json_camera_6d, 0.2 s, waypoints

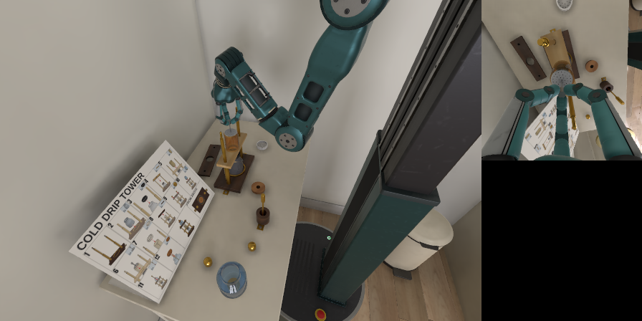R -43 -149 829, 7 71 70, 40 63 -67, 8, tips 0 -13 152, 11 6 152, -10 6 152. Base. Camera 1474, -7 -71 -70
{"arm": {"position": [-0.043, -0.149, 0.829], "rotation": [0.915, -0.324, 0.241, 0.399, 0.627, -0.669], "gripper": 0.008, "thumb": [0.000, -0.013, 0.152], "index": [0.011, 0.006, 0.152], "middle": [-0.010, 0.006, 0.152]}, "base": [0.000, 0.000, 0.000]}

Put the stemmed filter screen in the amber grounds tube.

{"arm": {"position": [-0.043, -0.145, 0.833], "rotation": [0.915, -0.324, 0.242, 0.399, 0.627, -0.669], "gripper": 0.000, "thumb": [0.000, -0.004, 0.148], "index": [0.001, 0.001, 0.146], "middle": [0.000, 0.000, 0.146]}, "base": [0.000, 0.000, 0.000]}
